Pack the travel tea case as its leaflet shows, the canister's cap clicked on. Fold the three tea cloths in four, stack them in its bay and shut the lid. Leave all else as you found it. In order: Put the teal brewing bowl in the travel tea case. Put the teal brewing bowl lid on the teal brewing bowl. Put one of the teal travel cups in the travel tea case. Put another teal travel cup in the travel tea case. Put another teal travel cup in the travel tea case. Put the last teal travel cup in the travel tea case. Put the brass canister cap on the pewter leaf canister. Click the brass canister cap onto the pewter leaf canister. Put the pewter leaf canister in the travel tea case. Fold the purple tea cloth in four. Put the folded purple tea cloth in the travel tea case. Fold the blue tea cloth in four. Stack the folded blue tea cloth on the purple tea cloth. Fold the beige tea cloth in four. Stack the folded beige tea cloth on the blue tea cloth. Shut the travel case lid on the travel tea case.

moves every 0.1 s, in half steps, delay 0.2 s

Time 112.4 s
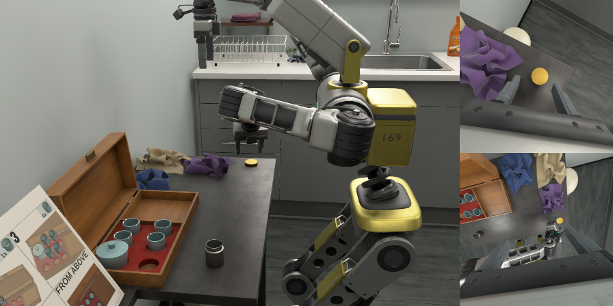C522 R482571599500600500514500599110e544533631 L515655627496589545600500509065e504590535

L499520506e512582496
L498512502e508544497
hold
hold
L502498500500498500500
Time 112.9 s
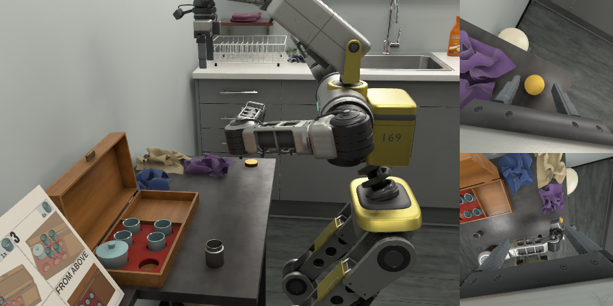C522 R482571599500600500514500599110e544533631 L516661630496589545600500509065e506608534

hold
hold
L500506500
L500510502500500500495e506518499
L500518502e510534499
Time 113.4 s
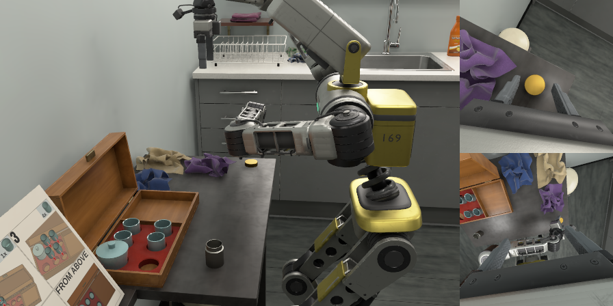C522 R482571599500600500514500599110e544533631 L516661630496589545600500509065e506607534

L502524500500500500494e514542498
L502522500e514538498
L500516500e510526499
Le504512497
hold
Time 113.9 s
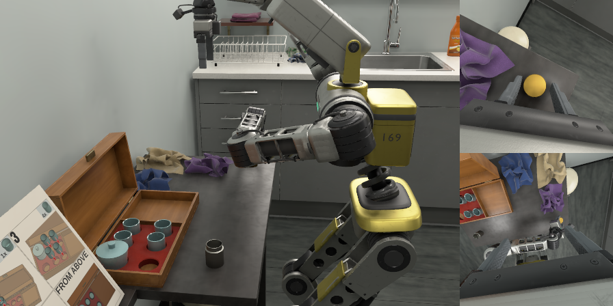C522 R482571599500600500513500599110e544532631 L516666630496589545600500509058e509615534

L500500500
L500500500500500500460
L500500500500500500460
L500500500500500500460
L500500500500500500490
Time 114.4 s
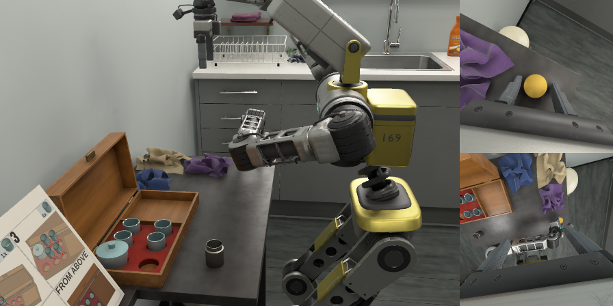C522 R482571599500600500514500599110e544533631 L516667630496589545600500509045e509617534

L500500500500500500490
L500500500500500500490
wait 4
L500494498
L499484496
L497470492
L496458486
L492458473
L488466455
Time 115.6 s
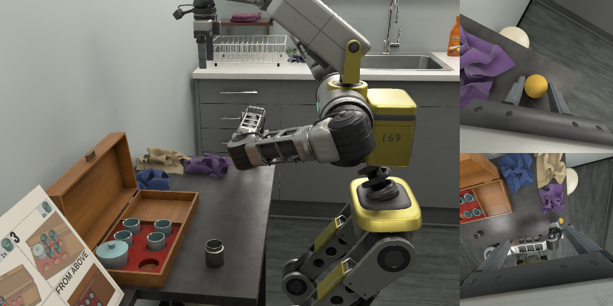C522 R482571599500600500514500599110e544533631 L516662629496589545600500509045e507615532

L483476438
L482484426
L479488418
L478488416
L478488414
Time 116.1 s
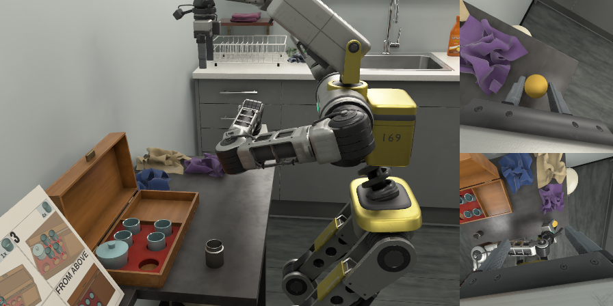C522 R482571599500600500514500599110e544533631 L512655616496589545600500510045e500614521

L478488414
L478488414e484490415
L480490416
L478490416
L478488416
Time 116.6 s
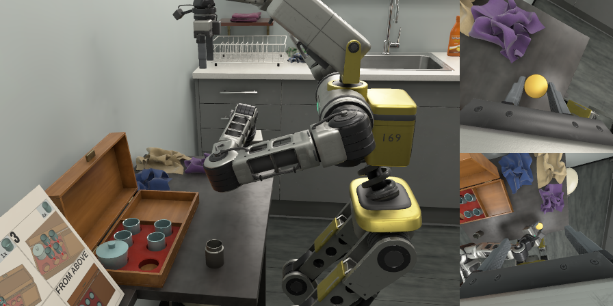C522 R482571599500600500514500599110e544533631 L507652593496589545600500510045e494614498

L478488416
L480490414
L482490414
L482492416500502500500
L484494415
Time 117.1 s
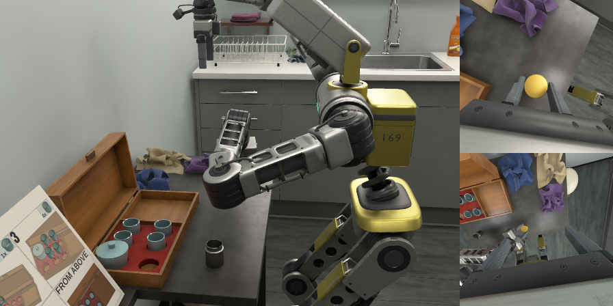C522 R482571599500600500514500599110e544533631 L500648567496589545600500509045e497611469

L486496415
L486498413498502500500
L486498411
L486498413500502500500e558478423
L486498415500502500500e561474429
